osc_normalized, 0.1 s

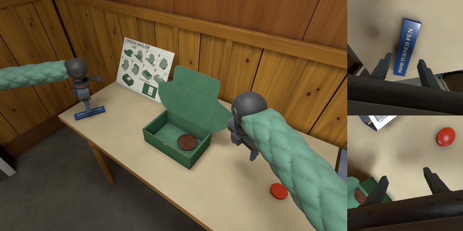R 830 -278 143, 19 -7 -98, -40 -92 -1, 76. L 702 460 55, -9 4 -100, -48 -88 0, 56. Base. Camera 360 -347 697, 57 45 -69, 60 -80 -2

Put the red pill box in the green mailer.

[0.006, -0.173, -0.042, -0.013, -0.006, -0.127, -0.38, 0.000, 0.000, 0.000, 0.000, 0.000, 0.000, -0.02, 0.000, 0.000, 0.000]
